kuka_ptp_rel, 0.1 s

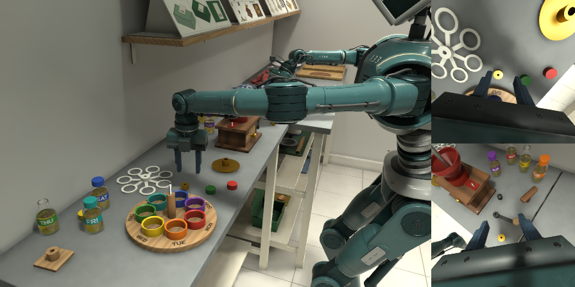R joints 59 74 -61 107 -86 53 -19, 507 -292 135, 46 46 -76, 71 -71 0, 63. L joints 92 42 -106 64 -80 77 -56, 576 332 67, 1 -4 -100, -97 -24 0, 46. Torso joints 416. Base. Camera 167 1106 547, 35 -84 -42, -92 -39 1

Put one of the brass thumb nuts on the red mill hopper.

L: PTP_REL {A1 -0.32, A2 -0.34, A3 -0.15, A4 -1.17, A5 -0.17, A6 0.15, A7 -0.98}
